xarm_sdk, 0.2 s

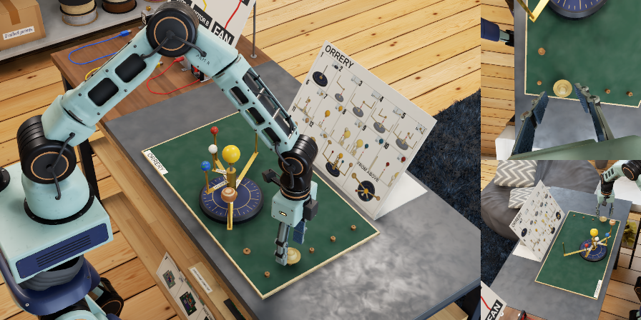R 448 -289 79, 0 0 -100, 92 39 0, 64. Base. Camera -186 -1033 1242, 41 61 -68, 84 -55 1
arm.set_servo_cartesian([448.1, -288.8, 79.1, -179.8, 0.2, 112.7])
arm.set_gripper_position(397)
base.move(0.0, 0.0, 0.0)

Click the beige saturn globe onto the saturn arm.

arm.set_servo_cartesian([448.7, -288.6, 78.8, -180.0, 0.4, 112.7])
base.move(0.0, -0.1, 0.0)
